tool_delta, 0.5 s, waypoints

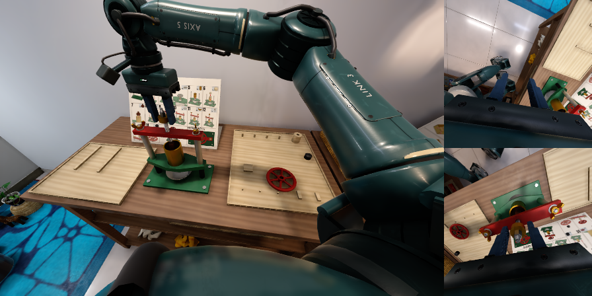R -159 209 355, 1 100 1, -96 1 27, 39. L -368 164 78, 0 100 0, 1 0 100, 42. Base. Head -24 42. Camera 465, 0 67 74, 100 0 0

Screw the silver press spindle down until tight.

R500500501499500429461 L500500500
